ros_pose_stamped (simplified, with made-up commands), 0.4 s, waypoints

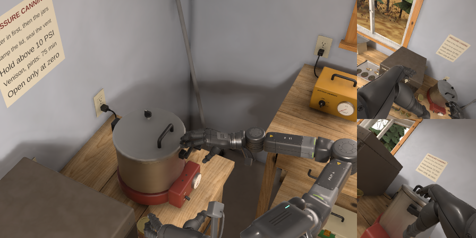R 459 -389 250, 64 35 -68, 61 29 73, 96, tips 15 -12 123, 22 104 125, 4 106 125, -13 107 122, -28 104 102. L 256 95 640, 38 -76 -53, -85 -51 11, 96, tips 15 12 123, 21 -106 124, 4 -106 125, -13 -107 122, -28 -104 102. Camera -27 589 1518, 35 -62 -71, -88 -48 -1
right_pose: {position: {x: 0.4591, y: -0.3894, z: 0.2500}, orientation: {x: 0.483, y: 0.778, z: 0.350, w: 0.196}}
right_gripper: {position: 0.0960}
right_thumb: {thumb_x: 0.0149, thumb_y: -0.0121, thumb_z: 0.1230}
right_index: {index_x: 0.0216, index_y: 0.1038, index_z: 0.1249}
right_middle: {middle_x: 0.0045, middle_y: 0.1059, middle_z: 0.1253}
right_ring: {ring_x: -0.0126, ring_y: 0.1068, ring_z: 0.1217}
right_little: {little_x: -0.0278, little_y: 0.1043, little_z: 0.1023}
left_pose: {position: {x: 0.2563, y: 0.0954, z: 0.6401}, orientation: {x: 0.773, y: -0.410, z: 0.395, w: 0.280}}
left_gripper: {position: 0.0960}
left_thumb: {thumb_x: 0.0150, thumb_y: 0.0120, thumb_z: 0.1231}
left_index: {index_x: 0.0211, index_y: -0.1056, index_z: 0.1242}
left_middle: {middle_x: 0.0040, middle_y: -0.1062, middle_z: 0.1253}
left_ring: {ring_x: -0.0126, ring_y: -0.1069, ring_z: 0.1215}
left_little: {little_x: -0.0281, little_y: -0.1044, little_z: 0.1022}

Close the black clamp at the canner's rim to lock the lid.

right_pose: {position: {x: 0.4531, y: -0.4037, z: 0.2529}, orientation: {x: 0.358, y: 0.821, z: 0.414, w: 0.161}}
right_thumb: {thumb_x: 0.0149, thumb_y: -0.0121, thumb_z: 0.1234}
right_index: {index_x: 0.0214, index_y: 0.1053, index_z: 0.1242}
right_middle: {middle_x: 0.0038, middle_y: 0.1059, middle_z: 0.1254}
right_little: {little_x: -0.0278, little_y: 0.1041, little_z: 0.1026}
left_pose: {position: {x: 0.2576, y: 0.0957, z: 0.6405}, orientation: {x: 0.773, y: -0.410, z: 0.395, w: 0.280}}
